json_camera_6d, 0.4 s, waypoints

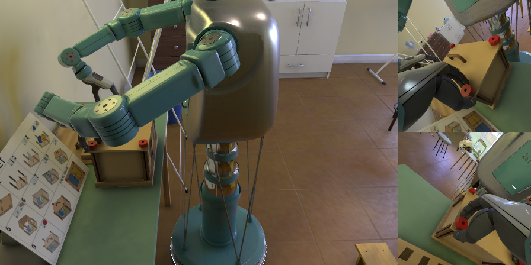R -368 -118 1345, 1 82 57, 100 3 -5, 39, tips 15 21 124, 24 74 125, 7 75 125. L -356 39 1123, 1 83 56, -42 51 -75, 37, tips 16 -21 124, 24 -73 125, 7 -74 125. Base. Camera 1597, -1 -82 -57
{"right": {"position": [-0.368, -0.118, 1.345], "rotation": [0.054, -0.570, 0.820, 0.999, 0.026, -0.048], "gripper": 0.039, "thumb": [0.015, 0.021, 0.124], "index": [0.024, 0.074, 0.125], "middle": [0.007, 0.075, 0.125]}, "left": {"position": [-0.356, 0.039, 1.123], "rotation": [0.909, 0.230, -0.347, -0.417, 0.515, -0.749], "gripper": 0.037, "thumb": [0.016, -0.021, 0.124], "index": [0.024, -0.073, 0.125], "middle": [0.007, -0.074, 0.125]}, "base": [0.000, 0.000, 0.000]}

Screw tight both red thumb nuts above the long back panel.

{"right": {"position": [-0.368, -0.118, 1.345], "rotation": [0.053, -0.570, 0.820, 0.999, 0.025, -0.048], "gripper": 0.040, "thumb": [0.015, 0.020, 0.124], "index": [0.024, 0.074, 0.125], "middle": [0.007, 0.076, 0.126]}, "left": {"position": [-0.355, 0.038, 1.123], "rotation": [1.000, -0.021, 0.021, 0.029, 0.570, -0.821], "gripper": 0.035, "thumb": [0.015, -0.022, 0.124], "index": [0.023, -0.072, 0.125], "middle": [0.007, -0.072, 0.125]}, "base": [0.000, 0.000, 0.000]}
